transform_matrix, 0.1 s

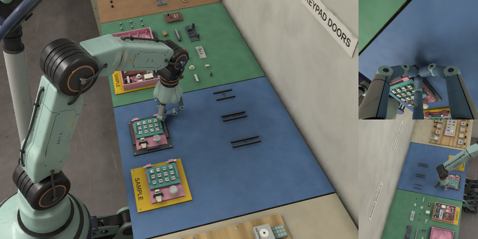R 376 219 15, -17 1 -99, 44 -90 -9, 5, tips 0 -9 133, 9 5 132, -10 6 132. Base. Camera 288 -640 936, 10 66 -74, 97 -22 -6
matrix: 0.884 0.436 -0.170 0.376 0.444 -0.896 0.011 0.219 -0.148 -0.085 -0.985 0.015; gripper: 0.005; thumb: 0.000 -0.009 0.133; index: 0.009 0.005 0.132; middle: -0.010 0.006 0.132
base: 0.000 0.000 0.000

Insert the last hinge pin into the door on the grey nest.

matrix: 0.884 0.436 -0.171 0.375 0.438 -0.899 -0.028 0.220 -0.166 -0.050 -0.985 0.015; gripper: 0.000; thumb: 0.000 -0.005 0.129; index: 0.003 0.002 0.128; middle: -0.003 0.001 0.127
